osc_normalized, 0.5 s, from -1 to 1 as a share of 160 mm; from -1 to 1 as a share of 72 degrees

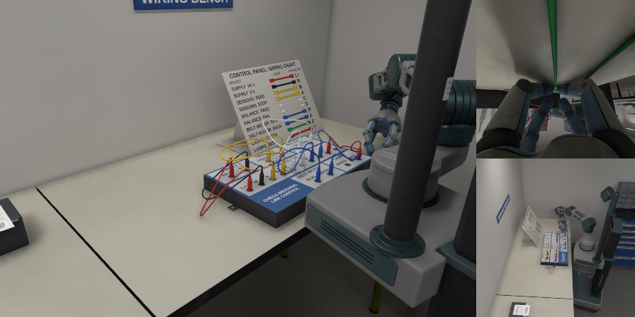R 364 -298 845, -37 67 -64, -84 5 54, 21, tips 0 -19 157, 19 0 157, 0 21 157, -21 0 157. Base. Camera -371 663 1317, 79 -46 -41, -50 -86 0

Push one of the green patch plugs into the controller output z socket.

[0.002, 0.000, -0.003, 0.000, 0.000, 0.000, 0.77, 0.000, 0.000, 0.001, -0.028, 0.000, 0.000, 0.000, -0.032, 0.000, 0.030, 0.000, -0.001, 0.000, 0.000, 0.000]
